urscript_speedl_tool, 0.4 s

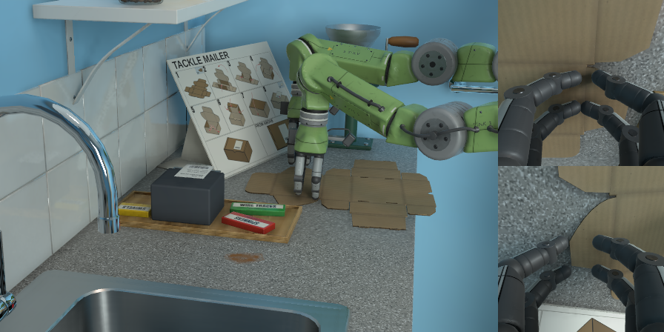R 130 504 1664, -3 98 -20, -16 -20 -97, 25, tips 18 -21 147, 18 20 147, -18 20 147, -18 -19 147. L 133 517 1465, -5 100 -1, -16 -1 -99, 9, tips 19 18 144, 18 -7 142, -18 -7 143, -18 7 142. Base. Camera 532, 0 30 95, 100 -1 0

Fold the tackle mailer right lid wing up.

speedl(in_tool([0.000, 0.011, 0.020, -0.05, 0.01, 0.00]), a=5) # right
rq_move(205) # right
set_thumb([0.000, 0.000, 0.000]) # right
set_index([0.000, 0.000, 0.000]) # right
set_middle([0.000, 0.000, 0.000]) # right
set_ring([0.000, 0.000, 0.000]) # right
speedl(in_tool([0.000, 0.002, 0.000, 0.00, 0.00, 0.00]), a=5) # left
rq_move(205) # left
set_thumb([-0.001, 0.035, 0.015]) # left
set_index([0.000, -0.048, 0.017]) # left
set_middle([0.000, -0.049, 0.018]) # left
set_ring([0.000, 0.047, 0.017]) # left
set_base([0.000, 0.000, 0.000])
